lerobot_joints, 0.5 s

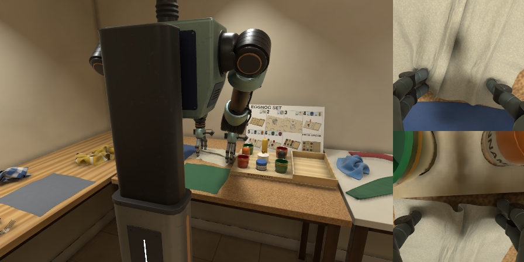R joints 34 -14 52 -9 -87 -170, 580 -100 16, 0 4 -100, -100 2 0, 106, tips 0 -62 145, 12 62 146, -12 61 146. L joints 45 -14 33 -10 -79 11, 612 90 17, 1 0 -100, -100 2 -1, 82, tips 0 49 145, 12 -50 147, -12 -51 147. Torso joints 789. Base. Camera -604 -308 510, 91 32 -28, 32 -95 -2
{"right_j1.pos": 33.8, "right_j2.pos": -13.8, "right_j3.pos": 52.5, "right_j4.pos": -9.2, "right_j5.pos": -86.8, "right_j6.pos": -170.3, "right_grip.pos": 84, "right_thumb_x.pos": 0.0, "right_thumb_y.pos": -62.1, "right_thumb_z.pos": 145.0, "right_index_x.pos": 11.5, "right_index_y.pos": 62.0, "right_index_z.pos": 146.3, "right_middle_x.pos": -11.5, "right_middle_y.pos": 61.0, "right_middle_z.pos": 146.1, "left_j1.pos": 45.0, "left_j2.pos": -14.2, "left_j3.pos": 33.3, "left_j4.pos": -10.3, "left_j5.pos": -78.9, "left_j6.pos": 10.8, "left_grip.pos": 65, "left_thumb_x.pos": 0.0, "left_thumb_y.pos": 48.7, "left_thumb_z.pos": 145.3, "left_index_x.pos": 11.5, "left_index_y.pos": -50.1, "left_index_z.pos": 146.7, "left_middle_x.pos": -11.5, "left_middle_y.pos": -50.6, "left_middle_z.pos": 146.5, "t1.pos": 789.0, "forward.pos": 0.0, "left.pos": 0.0, "turn_left.pos": 0.0}

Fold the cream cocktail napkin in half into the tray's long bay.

{"right_j1.pos": 33.4, "right_j2.pos": -14.1, "right_j3.pos": 54.4, "right_j4.pos": -9.4, "right_j5.pos": -88.1, "right_j6.pos": -170.5, "right_grip.pos": 84, "right_thumb_x.pos": 0.0, "right_thumb_y.pos": -62.0, "right_thumb_z.pos": 145.9, "right_index_x.pos": 11.5, "right_index_y.pos": 60.9, "right_index_z.pos": 147.3, "right_middle_x.pos": -11.5, "right_middle_y.pos": 61.1, "right_middle_z.pos": 146.0, "left_j1.pos": 45.4, "left_j2.pos": -14.1, "left_j3.pos": 32.3, "left_j4.pos": -10.1, "left_j5.pos": -78.7, "left_j6.pos": 10.9, "left_grip.pos": 63, "left_thumb_x.pos": 0.0, "left_thumb_y.pos": 48.5, "left_thumb_z.pos": 145.3, "left_index_x.pos": 11.5, "left_index_y.pos": -46.8, "left_index_z.pos": 146.6, "left_middle_x.pos": -11.5, "left_middle_y.pos": -46.7, "left_middle_z.pos": 146.9, "t1.pos": 788.9, "forward.pos": -0.1, "left.pos": 0.1, "turn_left.pos": 0.0}
